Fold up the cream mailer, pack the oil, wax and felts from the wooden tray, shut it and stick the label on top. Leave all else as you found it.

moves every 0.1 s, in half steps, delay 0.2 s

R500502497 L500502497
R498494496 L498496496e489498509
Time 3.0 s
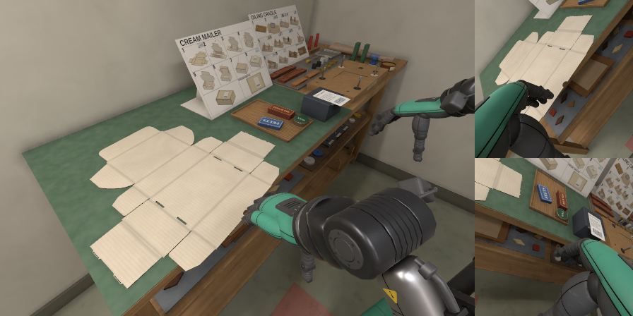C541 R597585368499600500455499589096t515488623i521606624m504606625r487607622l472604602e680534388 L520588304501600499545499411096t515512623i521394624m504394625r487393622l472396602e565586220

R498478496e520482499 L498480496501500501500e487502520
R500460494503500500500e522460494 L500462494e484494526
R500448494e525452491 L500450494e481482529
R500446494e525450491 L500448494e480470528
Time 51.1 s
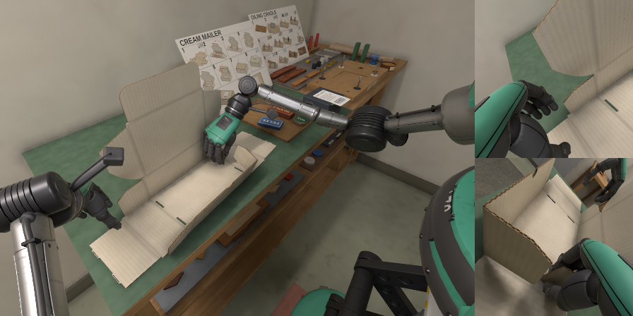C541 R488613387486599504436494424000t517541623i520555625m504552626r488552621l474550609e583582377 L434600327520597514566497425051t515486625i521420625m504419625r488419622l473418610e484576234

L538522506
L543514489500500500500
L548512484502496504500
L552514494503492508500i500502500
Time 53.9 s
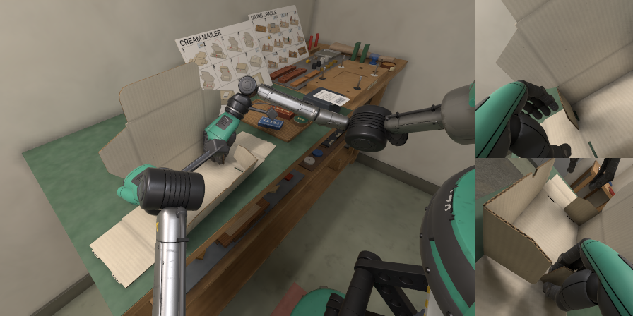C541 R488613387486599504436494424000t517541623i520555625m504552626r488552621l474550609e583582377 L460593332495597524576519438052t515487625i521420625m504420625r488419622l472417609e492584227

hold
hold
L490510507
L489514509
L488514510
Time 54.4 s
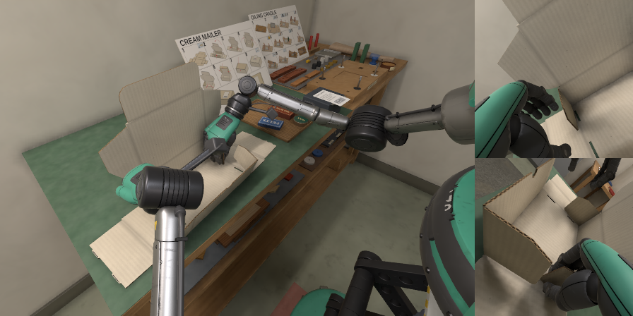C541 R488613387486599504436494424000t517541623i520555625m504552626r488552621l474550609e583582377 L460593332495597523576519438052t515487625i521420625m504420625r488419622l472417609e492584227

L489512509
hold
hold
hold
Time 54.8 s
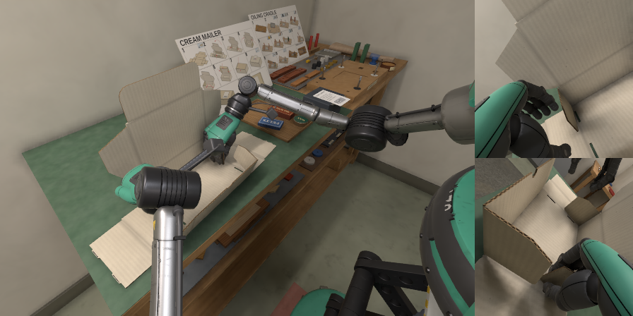C541 R488613387486599504436494424000t517541623i520555625m504552626r488552621l474550609e583582377 L460594332495597523576519438052t515487625i521420625m504420625r488419622l472417609e492584228

Lt500502500i499497500m500503499
Lt500509501i498489501m500516492r500510498l501504500
Lt500518500i496483500m501531474r501531482l504525495
Lt500521499i495483499m502531458r502537462l506539479
Lt500516498i496486498m503518465r501526453l505536458
Li498492498m501505479r501509469l504517460
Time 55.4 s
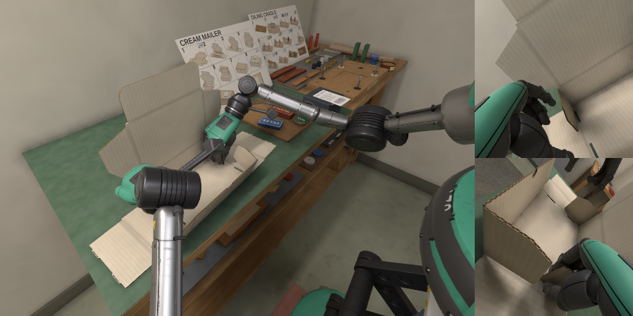C541 R488613387486599504436494424000t517541623i520555625m504552626r488552621l474550609e583582377 L460594332495597523576519438059t515500625i518405626m504446606r489443610l475436607e492584228

Lm500501491l500503475
Lm500500496
Lm500500498r500500498l500499497
L494508500499504499500t501497501i500501500
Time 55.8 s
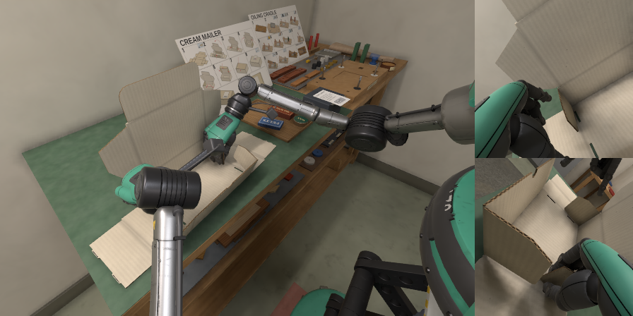C541 R488613387486599504436494424000t517541623i520555625m504552626r488552621l474550609e583582377 L460594332495597523576519438070t515512623i515397624m506457575r490460570l479462562e492584228

L502510474499522501500r500500498
L512510446499544507500t500493501i500502500r500500497
L519512427499558510500t500496501l500500499
L520510426499560510500t500493502i500502501m500500498r500500497l500500498
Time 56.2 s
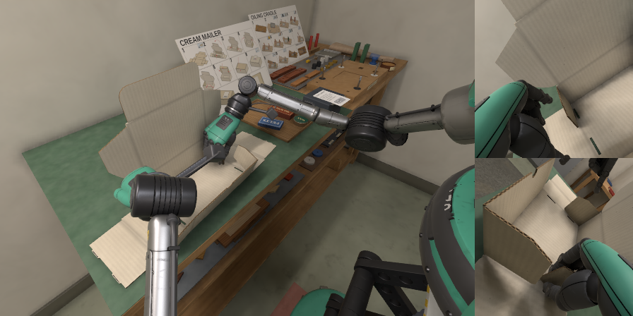C541 R488613387486599504436494423000t517541623i520555625m504552626r488552621l474550609e583582377 L461594329496597523570520431065t515509624i515401626m506457574r490460568l479461560e492583224

L519510427497560509500t500496500i500499499m500499500r500500499l501500500
L520508429497560509500t500493500i500502499m500500501
L519510427499560507500t500493499i500506499m500500501r500500501
L518514432499558507500t500499500i500503500r501500500l500500499
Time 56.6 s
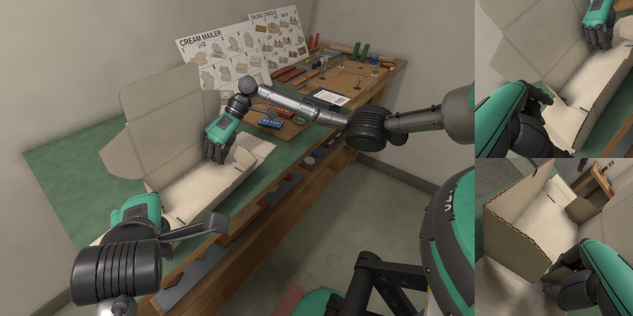C541 R488613387486599504436494424000t517541623i520555625m504552626r488552621l474550609e583582377 L466595313498597524534523409056t515502625i515404626m506456574r490460565l479461559e494569201

L508530453500544506500t500502500i500499500l500501500
L499550475500530503500t500497500i500503500l500500501
L490572493t500498499i500503499r499500500l500500501
L483580506499506499500t500498499
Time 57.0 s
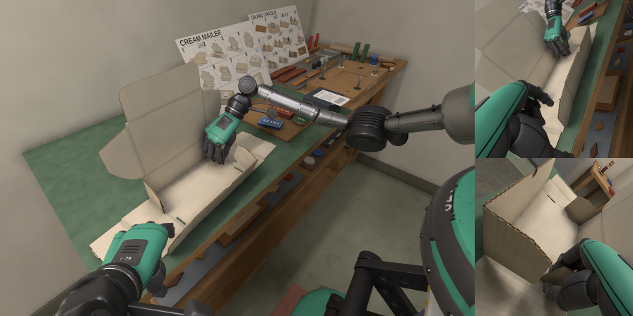C541 R488613387486599504436494424000t517541623i520555625m504552626r488552621l474550609e583582377 L470598300501597525499525403052t515499625i515407626m506456574r491460566l479461559e496547188

L475572518i500501500
R496548504 L470554524497500500500t500494500i500507500m500500499r500500499l500500499
L460528531t499498500i499501500m499500500r501500500
L456508538m500500501r500500501
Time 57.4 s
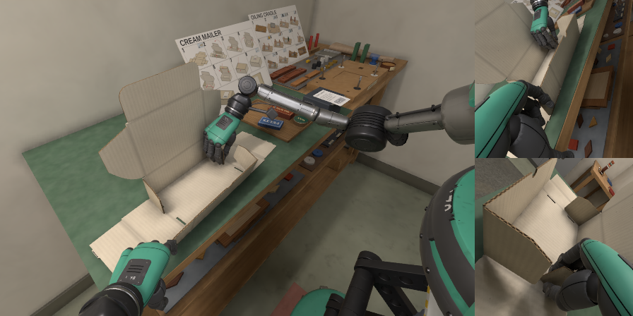C541 R488613387486599504436494424000t517541623i520555625m504552626r488552621l474550609e583582377 L468611301502597525494525403047t515496624i516412625m506456574r490460566l479461560e497560191

L456498547499494499500m500500501l501500500
L463498551497486497500t500501500i500498500
L478496553493470496500
L492490555490454496500t498493501i500498500
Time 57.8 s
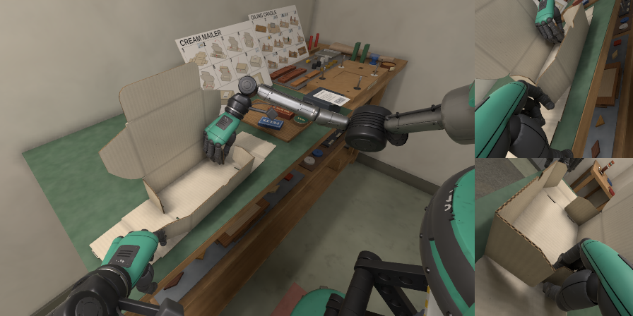C541 R488613387486599504436494424000t517541623i520555625m504552626r488552621l474550609e583582377 L461612308502597524497524403048t517498624i515413625m506456575r490460566l479461559e495569199

L509484555489444495500t496491501
L520482546487440493500t499498500
L524480539487438493500
L525478535487438493500
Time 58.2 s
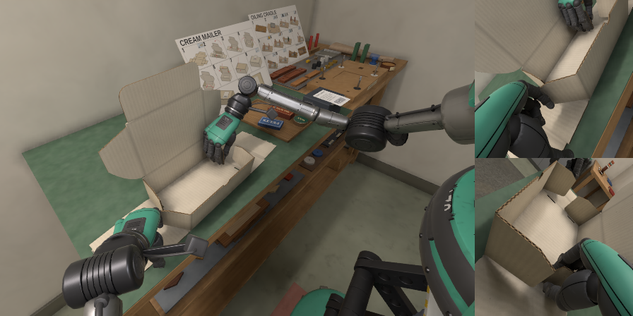C541 R488613387486599504436494424000t517541623i520555625m504552626r488552621l474550609e583582377 L461609317499599516528516405044t515494625i515412625m506456575r490460566l479461559e492573206

L528484532493438499500i500498500
L528490529499438504500
L529496527503438508500i500499500
L528498526503440511500t500499500i500502500
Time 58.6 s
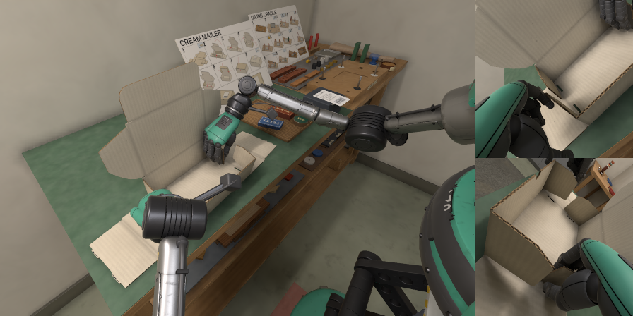C541 R488613387486599504436494424000t517541623i520555625m504552626r488552621l474550609e583582377 L468604323495600509566510426045t515494624i515411625m506456575r490460566l479461559e492581217

L522500526502448510500t500496500i500503500m500500499r500500499
L515502525502460507500t500492500i500507500m500500497r500500497l500500498
L502506521500478500500t500490500i501510500
L494508519497492494500t500490500i501510500m500500497r500500497l501500497
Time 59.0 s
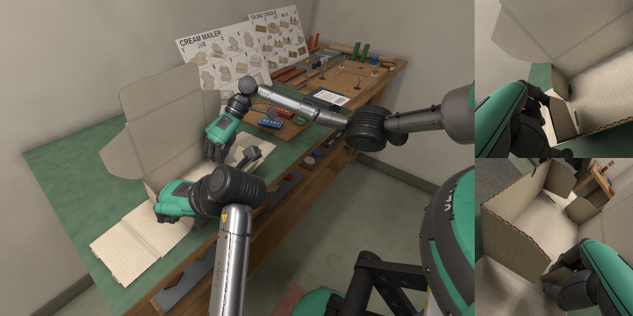C541 R488613387486599504436494424000t517541623i520555625m504552626r488552621l474550609e583582377 L473601327485599508589517457042t515492624i515413625m506456574r490460566l479461559e496590232

L491508513t500503500i500498500m500500502r500500502l500500502
Lt501506500i500494500r500500502l500500502
L492508506t501507500i500493500
Lt500502500r500499501l500500501
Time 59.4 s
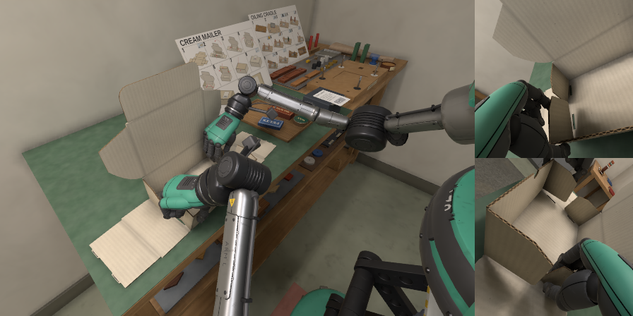C541 R488613387486599504436494424000t517541623i520555625m504552626r488552621l474550609e583582377 L474601329486599507592516463034t514487625i515419626m506457573r490460565l479461558e497591239

hold
L492508509499502499500t500499500
L489508515497502497500t500494500i500505500m500500499r500500499l501500499
L487510520496512493500t501491500i501509500m500500497r500500497l501500497
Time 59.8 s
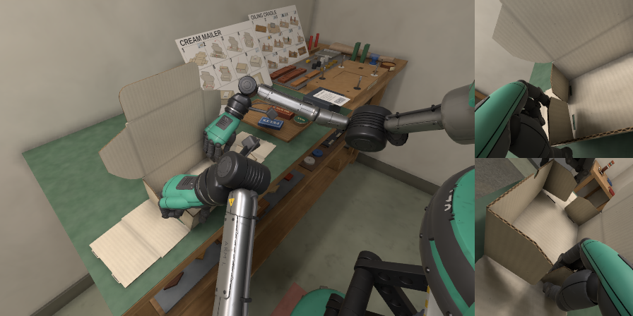C541 R488613387486599504436494424000t517541623i520555625m504552626r488552621l474550609e583582377 L473601329486599507592516463041t515491624i515414626m506456574r490460566l478461560e497591239

L488512524493526488500t501490499i501510499e484486502
L494510527492532485500t501489499i501509499m500500497r500500497l501500497e482484505
L502506527492524485500t501489499i501509499m500500497r500500497
L511504527493514488500t501490499i500508499m500500497r500500497l501499498
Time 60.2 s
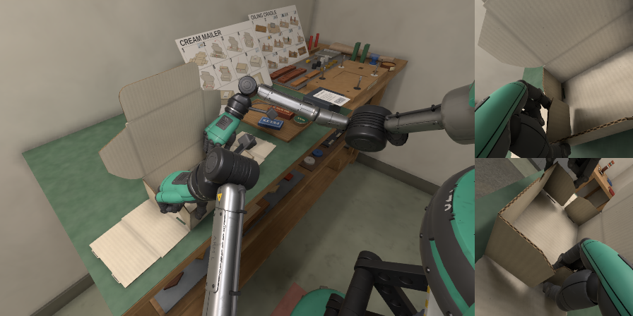C541 R488613387486599504436494424000t517541623i520555625m504552626r488552621l474550609e583582377 L473602332492600504587509452030t514484624i515423625m506456571r490460563l479461557e495590240

L512504525494506492500t502490499i501507499m500500497r500500497l500500498
L511506521497504494500t502490499i501507500m500500497r500500497l500500498
L508506515i500506500m500500497l500500498
L507508512t501492499i500506499m500500497r500499498l500499498
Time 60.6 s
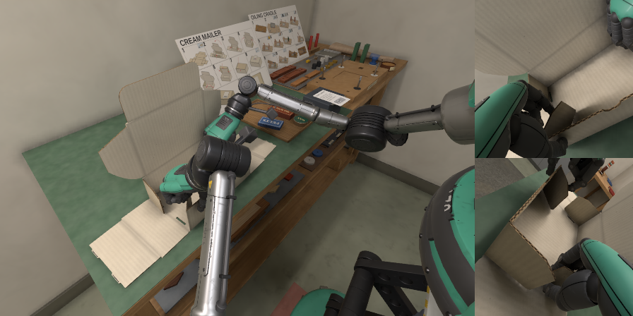C541 R488613387486599504436494424000t517541623i520555625m504552626r488552621l474550609e583582377 L476601336499600500583501444017t514476624i516431624m506456567r490460560l479461554e494589244

L506508511t501492499i500506499m500500497
L506508511t501492499i501505499m500499498r500499498l500499499
L506508508i500505500r499499499l500499499
L503508508t501493498i500505499
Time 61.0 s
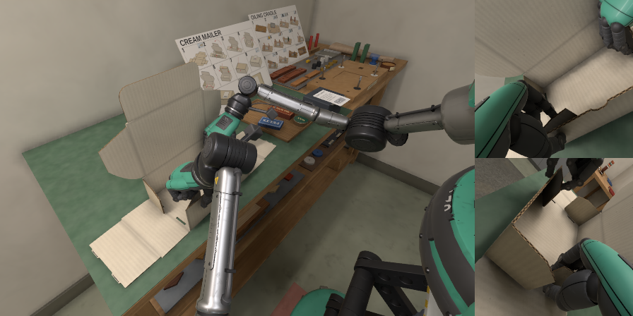C541 R488613387486599504436494424000t517541623i520555625m504552626r488552621l474550609e583582377 L479601338500600501582500443008t514470623i516437624m506456563r490459558l479460552e494589246

Lt501495499i500503499r500499499l500499499
L492508506t500499500i500501500
L486506503t500502501i500498501r500501500l500501500
L482504502i500498500r500501501l500501501
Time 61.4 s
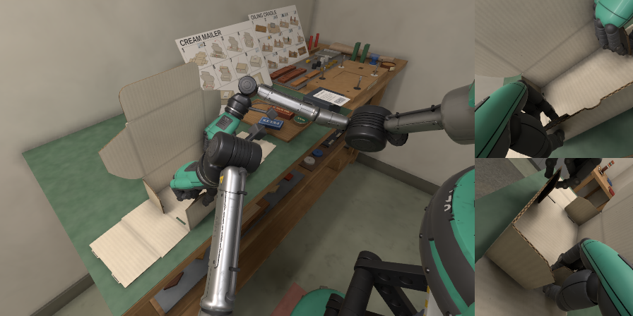C541 R488613387486599504436494424000t517541623i520555625m504552626r488552621l474550609e583582377 L480602338500600501582500443003t514466623i516440623m506455563r490458556l478458551e495589246

L479504499t500502500i500498500
L477504498t500498499i500501499
L477502495t500498499i500501500
L479500494499498499500t499502499i500496500
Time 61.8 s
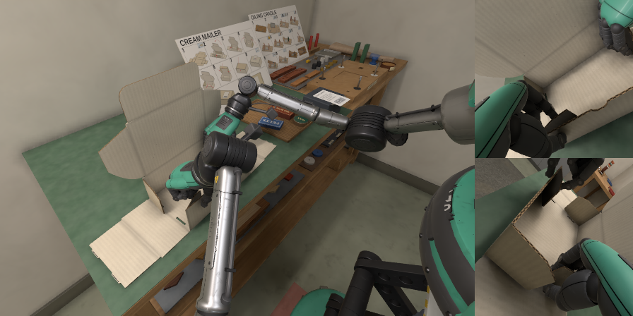C541 R488613387486599504436494424000t517541623i520555625m504552626r488552621l474550609e583582377 L478601337500600501582500443010t515471624i516436624m506455563r490459557l478459551e494589246

L483498492t500510500i500487501m500502503r500500502l501500502
L485496486t500506500i500491501m500501505
L487492482t500511500i500488500m500500506r500500504l501501505
L486490476i500496500m500500506
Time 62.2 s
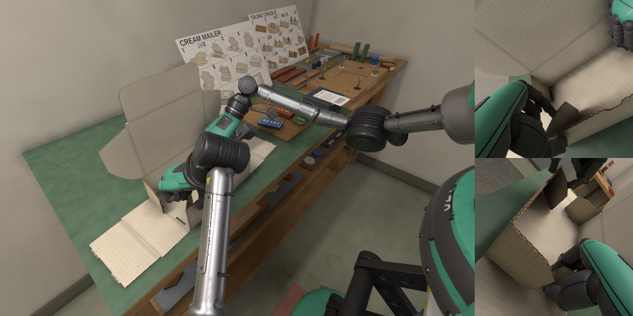C541 R488613387486599504436494424000t517541623i520555625m504552626r488552621l474550609e583582377 L476599335500600500583500444020t515478624i516428625m506457565r490459558l478459553e494588244

L489488473t500511500i500494500m500500506l500500503
L491478472t500504500r500500502l500500502
L488462472t500503500i499496500
L488462481m500500501r500500502l500500502
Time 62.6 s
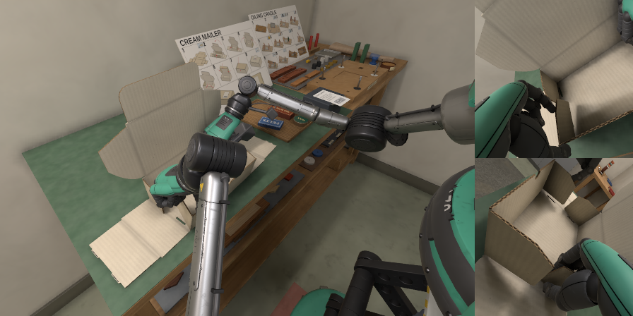C541 R488613387486599504436494424000t517541623i520555625m504552626r488552621l474550609e583582377 L474596329500600500583500444035t515489624i515420625m506457573r490459562l479460557e493587240

L490482493i500499500r500500502l500500501
Lr500500502
Lr500500502l501501501
hold
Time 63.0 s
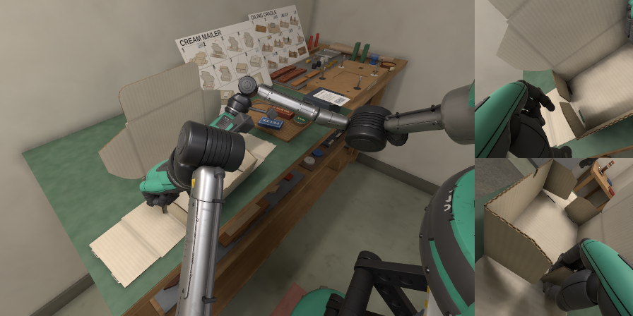C541 R488613387486599504436494424000t517541623i520555625m504552626r488552621l474550609e583582377 L474589325500600500583500444038t515490624i515417625m506457574r490459564l478460559e491585238

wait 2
Lt501501501i500497501
Lt500508501i499490501
Lt500516500i500486500
Lt500518499i500485499
Lt500514498i500487497
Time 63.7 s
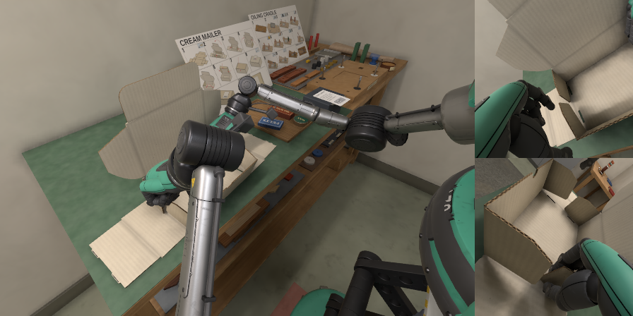C541 R488613387486599504436494424000t517541623i520555625m504552626r488552621l474550609e583582377 L474589325500600500583500444043t515493625i515412626m506457574r490459566l479461560e491585239

Li500493498
hold
hold
hold
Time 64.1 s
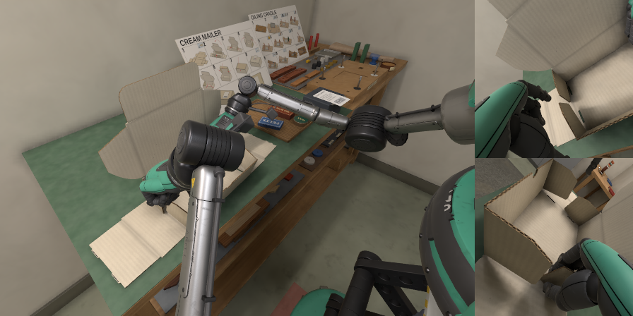C541 R488613387486599504436494424000t517541623i520555625m504552626r488552621l474550609e583582377 L474589325500600500583500444070t515512623i515395624m506457574r490459566l479461560e491585239

L452514496499524504500t500496501i500503501
L410522487498546511500t500493502i500507502
L386528481498556514500t500493502i500509502
L389530481499556513500t500491502i500511502m500500497r500500497l500500498
L396528482499554513500t500496500i500504500m500500501r499500500l500500499
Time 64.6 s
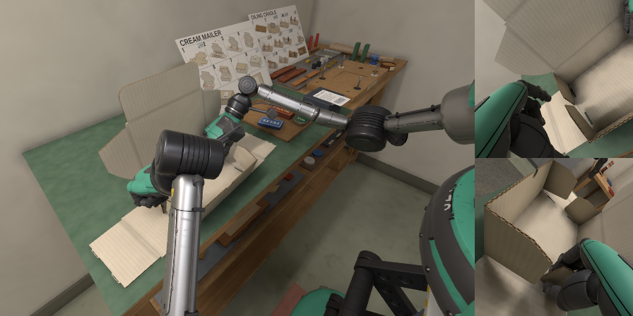C541 R488613387486599504436494424000t517541623i520555625m504552626r488552621l474550609e583582377 L466590324497600500573502432066t515509624i515398625m506457574r490459566l479461560e490583232

L405526485500548511500i500502499m500500501r500500501l500500501
L422524487499538510500t500500499i500501499l500500501
L439522489499530507500t500498499i500503499
L453524492500524506500t500497500
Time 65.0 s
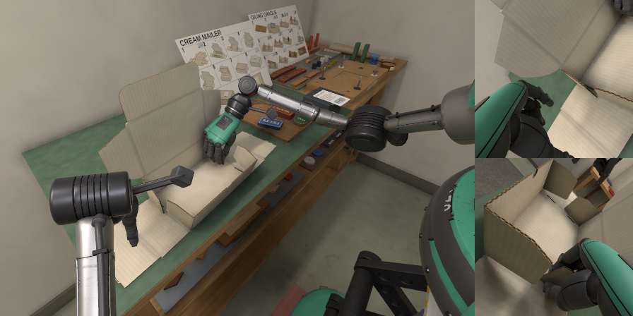C541 R488613387486599504436494424000t517541623i520555625m504552626r488552621l474550609e583582377 L446594320488599502542507410055t515502625i515407626m506457574r490460565l479461559e488578223

L460528493500520506500t500496500i500504496
L466532493499518504500t500495498i500503496
L471534492499516504500t500496497i500504493
L479536494499514501500t500495493
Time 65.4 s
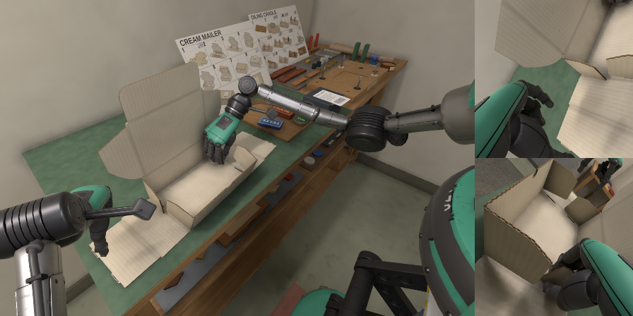C541 R488613387486599504436494424000t517541623i520555625m504552626r488552621l474550609e583582377 L437598317484599505524509403050t515499625i515411624m506457574r490460566l479461560e487576222

L484538493499512501500t500496493i500504493
L489536495499508501500t500496493
L490534496499506501500t500497499i500502500
L490536496500506500500t500494499i501505500m500500498r500500498l500500498
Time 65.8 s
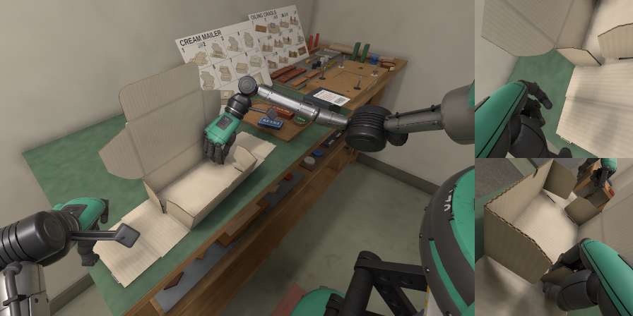C541 R488613387486599504436494424000t517541623i520555625m504552626r488552621l474550609e583582377 L433603315482598506514509401040t515492618i515417616m506457574r490460566l479461560e487576221

L491540495500508500500t500495493i501504494m500499500r499500500l501500500
L493540496499506501500t500497493m500500501l500500501
L493540496499504501500t500499493m500500501r500500501l500500501
L494542500t500501500i499500500
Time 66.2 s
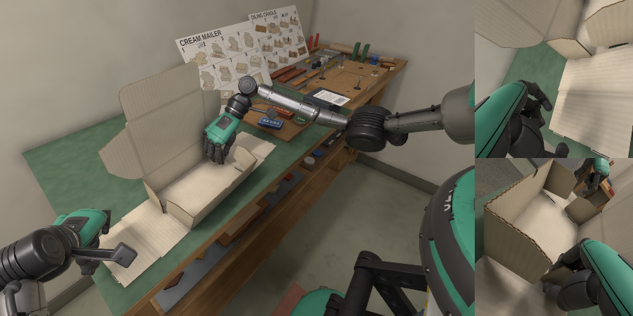C541 R488613387486599504436494424000t517541623i520555625m504552626r488552621l474550609e583582377 L432609313481598508509509401031t515485614i516422612m506456573r490460565l479461559e489578219

L494546503499502499500t500496500i500504499m500500497r500500498l500500498
L496542507499502499500t500499499i500501499m500500499r500501500l501500500
L496534507t501495497i501503498m500500499r500500499l501500499
L496522507t501501499i500497500m500500502r500500501l500500501
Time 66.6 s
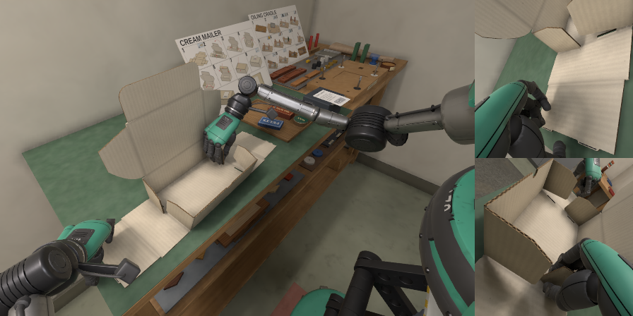C541 R488613387486599504436494424000t517541623i520555625m504552626r488552621l474550609e583582377 L432616312481598507507509401029t515484609i516424608m506456574r490460566l478461559e490579219

Lt501501500
hold
Lt502502500
hold
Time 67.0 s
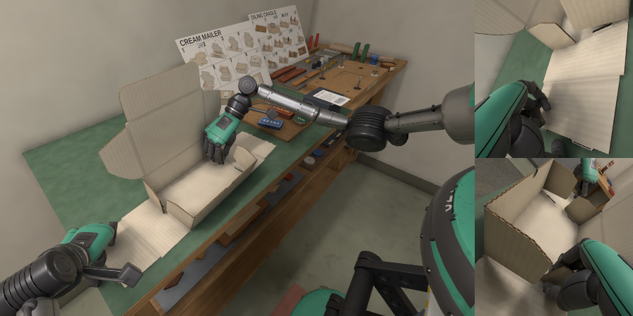C541 R488613387486599504436494424000t517541623i520555625m504552626r488552621l474550609e583582377 L432618312480598508506509401028t515483607i516423607m506456574r490460566l478461560e490580219

L499516510
L503514517t503502500
L506514522
L506514520t503502500
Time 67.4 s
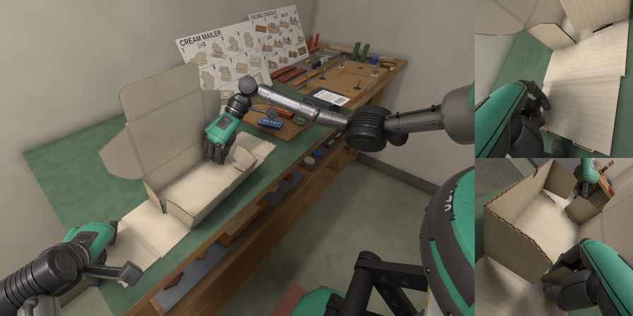C541 R488613387486599504436494424000t517541623i520555625m504552626r488552621l474550609e583582377 L433618313480598507506509401029t515484607i516422607m506456574r490460566l478461560e490580220

L505514515t503501500
hold
L502516513t505500500
hold
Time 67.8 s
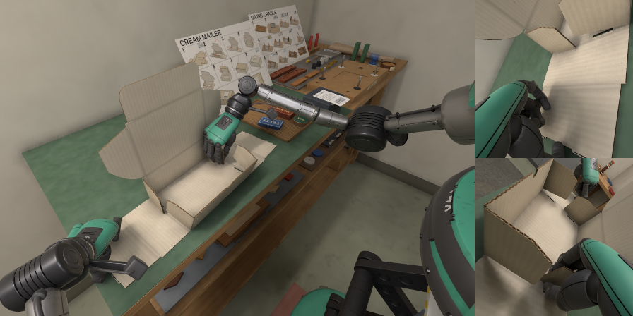C541 R488613387486599504436494424000t517541623i520555625m504552626r488552621l474550609e583582377 L434618314480598507506508401031t514486607i516422607m506456574r490460566l478461560e490580221

Lt506499499
Lt506498499
L500516511
L500512508507500493500
L499508507514500488500t507498499
L497504506519498482500t507497499
L497500506525498479500
L497494506532500475500
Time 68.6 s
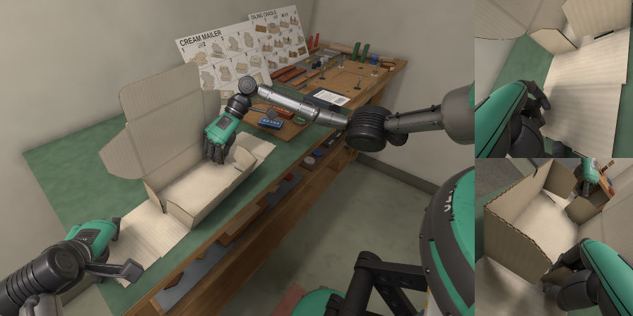C541 R488613387486599504436494424000t517541623i520555625m504552626r488552621l474550609e583582377 L433618314484598511506512401031t515485607i516422607m506456574r490460566l478461560e491581220

L496490507533500473500
L497488509526498478500t505498498
L500486511518498484500
L503482514510500490500
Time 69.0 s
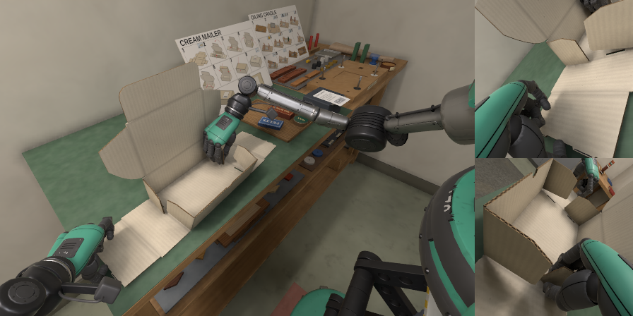C541 R488613387486599505436495424000t517541623i520555625m504552626r488552621l474550609e583582377 L433615314499595531509531405030t517484607i516422607m506456574r490460566l478461560e493583220

L506480520504500493500
L508474524t503500499
L511470527
L512468528
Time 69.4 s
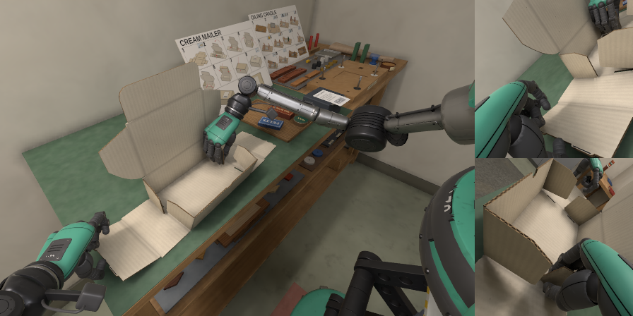C541 R488613387486599505436495424000t517541623i520555625m504552626r488552621l474550609e583582377 L434610315505592539512538408028t517483606i516422607m506456574r490460566l478461560e493583220

L514468529t502501500
L515468531
L518470533501500499500t501502500
L521476536500502500500t500502500
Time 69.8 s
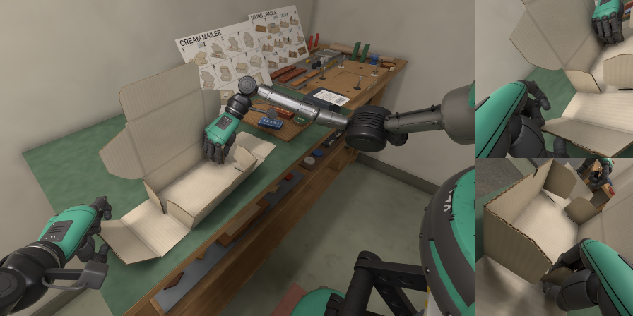C541 R488613387486599504436494424000t517541623i520555625m504552626r488552621l474550609e583582377 L437602318506592539512538408028t518482606i516422607m506456574r490460566l478461560e491582220

L521480539501506501500
L525482543500512503500t499501499
L530484544500518506500t499500499
L533482547500522508500
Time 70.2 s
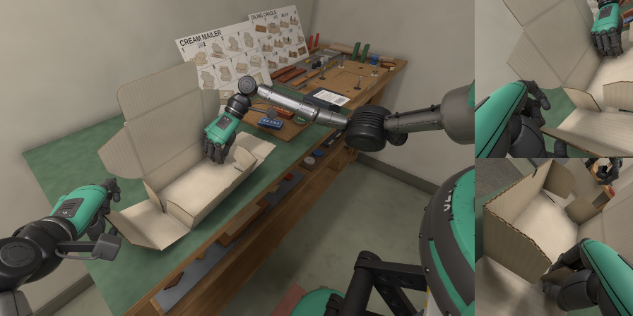C541 R488613387486599504436494424000t518541623i520555625m504552626r488552621l473550609e583582377 L442595324506592539510538408030t518484607i516422607m506456574r490460566l478461560e490581222

L534480548500524508500
L537480551500526508500t500500499
L540484554500526508500
L541490555500526508500m500501499
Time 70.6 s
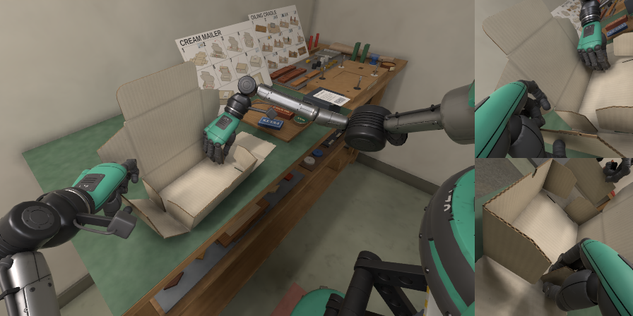C541 R488613387487599504436494424000t518541623i520555625m504552626r488552621l473550609e583582377 L449589332506592539494539408030t516484607i516422607m506456575r490460566l478461560e488580228

L543496557500524508500m500501498
L543506557500524508500m500502498
L543510557502520507500m500502498
L536514553502512504500
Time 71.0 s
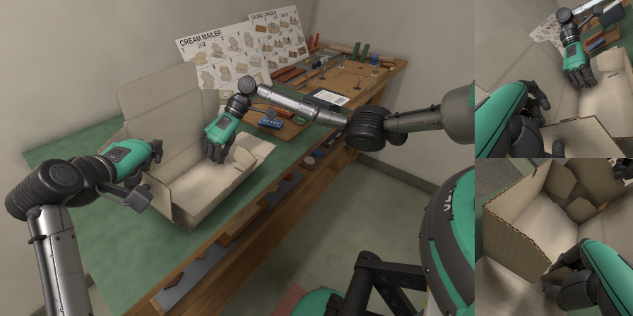C541 R488613387487599504436494424000t518541623i520555625m504552626r488552621l473550609e583582377 L458585342506592538475538411030t515484607i516422607m506455575r490460566l478461560e486579237

L526516546
L512514531t501501500m500499501
L498510511e497496500
L474502481t501501500
